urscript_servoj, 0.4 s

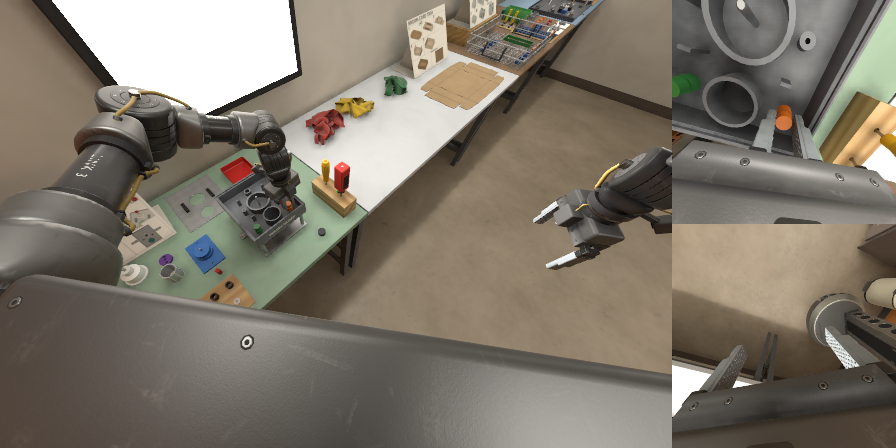R joints 115 64 -122 118 -77 5 -125, 420 -440 1128, 0 0 -100, -100 6 0, 110. L joints 83 26 -112 81 -64 -3 25, 558 245 954, 0 0 -100, 87 -50 0, 23. Torso joints 911. Base. Camera 118 10 1591, 51 7 -86, 15 -99 0
servoj([2.0152, 1.1243, -2.1297, 2.0662, -1.3511, 0.0947, -2.1787]) # right
rq_move(0) # right
servoj([1.4493, 0.4601, -1.9568, 1.4103, -1.1194, -0.0450, 0.4434]) # left
rq_move(201) # left
set_torso([0.911])
set_base([0.000, 0.000, 0.0000])

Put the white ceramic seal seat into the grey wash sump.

servoj([2.0144, 1.1252, -2.1300, 2.0675, -1.3503, 0.0932, -2.1781]) # right
servoj([1.4696, 0.4698, -1.9466, 1.4356, -1.1413, -0.0387, 0.4565]) # left
rq_move(175) # left
set_base([0.000, 0.000, 0.0002])
